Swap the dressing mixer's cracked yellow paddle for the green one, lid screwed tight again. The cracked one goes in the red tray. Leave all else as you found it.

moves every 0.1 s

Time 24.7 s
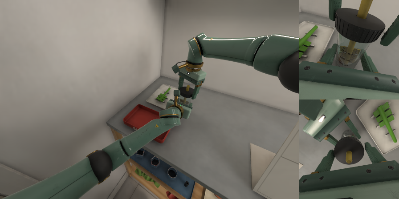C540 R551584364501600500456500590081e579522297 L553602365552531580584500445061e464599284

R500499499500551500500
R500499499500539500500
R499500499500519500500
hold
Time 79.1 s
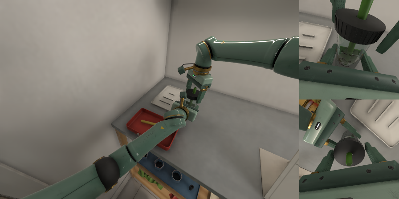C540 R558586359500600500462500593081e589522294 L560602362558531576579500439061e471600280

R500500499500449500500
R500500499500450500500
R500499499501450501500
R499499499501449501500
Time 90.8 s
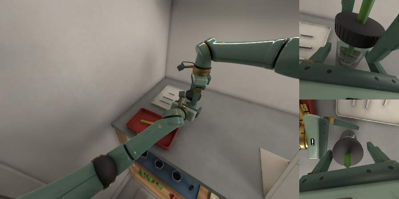C540 R558587359500600501520499598092e589522294 L560602361561531573577500436092e469600281

R500495499
R500489499
R500480500 L499498497
R500471500 L496497494
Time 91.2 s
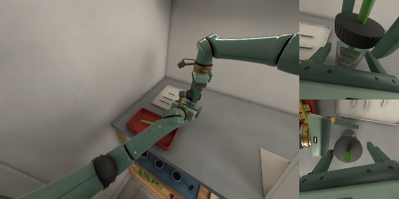C540 R558582359500600501520499598092e588519293 L560602361560531573577500436092e468600281

R500465498 L490496489
R500463494 L485494483
R500464487 L481490477
R501466478 L479487474
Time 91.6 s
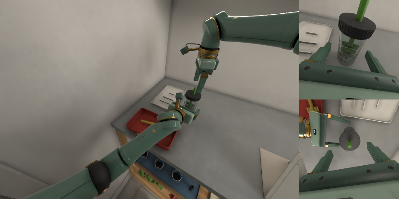C540 R558569358500600501520499598092e588511290 L556600355561531573577500436092e463605277

R502470473 L478482473e487514485
R502476475 L478477474
R501485482 L480476477
R500494492499500499500 L485479482
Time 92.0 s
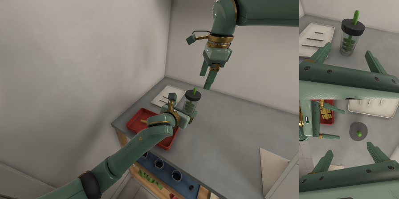C540 R559557347500600501520499598092e595504284 L545590343561531573577500436092e458610272

R500499498 L490486489
hold
L499498499
hold
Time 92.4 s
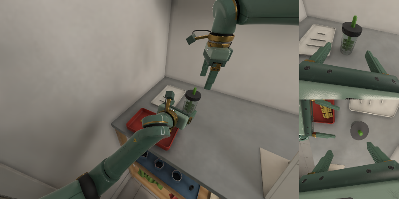C540 R559557347501600500520499598092e594503283 L543587340561531573577500436092e457610271

hold
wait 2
R501500499
hold
hold
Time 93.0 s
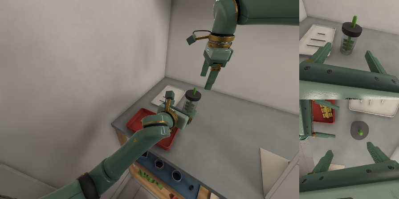C540 R559557346501600500520499598092e595503283 L543587340561531573577500436092e457610271

hold
hold
hold
hold
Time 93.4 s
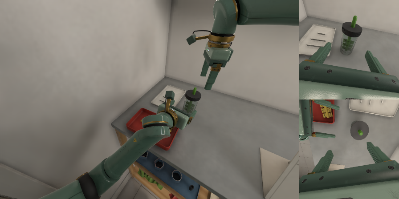C540 R559557346501600500520499598092e595503283 L543587340561531573577500436092e457610271

hold
hold
hold
hold
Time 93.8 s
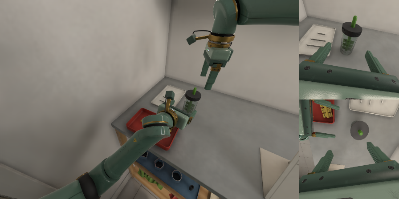C540 R559557346501600500520499598092e595503283 L543587340561531573577500436092e457610271

done
